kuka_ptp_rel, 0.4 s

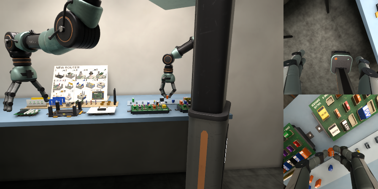R joints -40 47 102 39 -58 10, 212 -451 80, 2 -2 -100, 100 2 2, 10, tips 0 -14 145, 12 13 147, -12 13 146. L joints 24 0 69 0 -93 90, 544 237 156, 0 0 -100, 0 -100 0, 126, tips 0 75 145, 12 -74 147, -12 -74 147. Torso joints 937. Base. Camera -186 606 334, 48 -85 -21, -87 -49 -1

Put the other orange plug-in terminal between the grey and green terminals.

R: PTP_REL {A1 10.53, A2 -23.83, A3 4.67, A4 -20.54, A5 -17.28, A6 29.26}
R: GRIP(0.0)
L: PTP_REL {A1 -0.04, A2 -0.05, A3 0.09, A4 -0.06, A5 -0.04, A6 0.02}
